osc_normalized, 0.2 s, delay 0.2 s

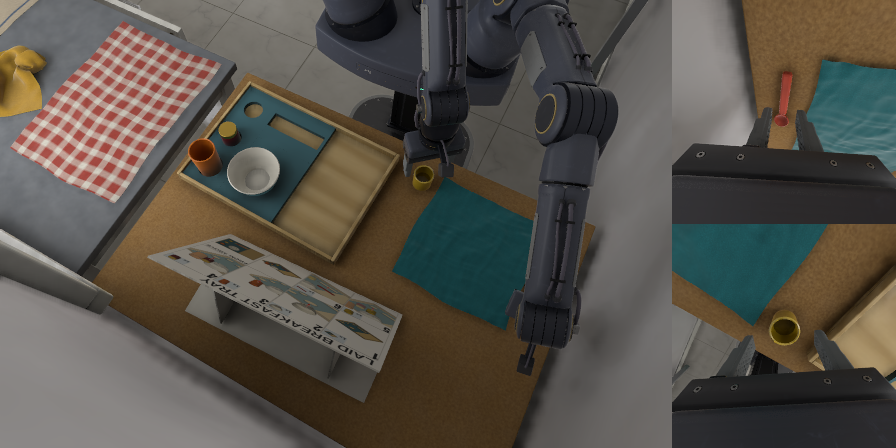R 352 128 860, 0 0 -100, 56 -83 0, 75. L 559 430 841, -38 20 -90, -11 -98 -17, 30. Base. Camera 879 165 1792, -33 -17 -93, -38 92 -3

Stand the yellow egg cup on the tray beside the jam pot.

[0.001, -0.001, -0.079, -0.014, -0.002, 0.000, -0.37, 0.000, 0.000, 0.000, 0.000, 0.000, 0.000, 0.46, 0.000, 0.000, 0.000]
